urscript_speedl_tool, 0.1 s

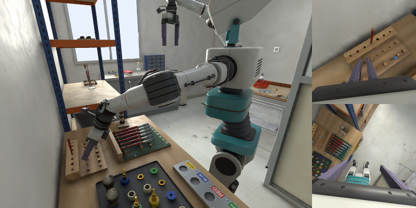R 95 -22 1067, 0 100 0, 62 0 78, 128. L -322 447 575, -50 87 -2, -4 0 100, 18. Base. Camera 1316, -1 34 94, 100 2 0

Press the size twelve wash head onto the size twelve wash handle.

speedl(in_tool([0.000, 0.000, 0.000, 0.00, 0.00, 0.00]), a=5) # right
rq_move(0) # right
speedl(in_tool([-0.040, -0.007, 0.066, 0.00, 0.00, 0.00]), a=5) # left
rq_move(218) # left
set_base([0.000, 0.000, 0.00])
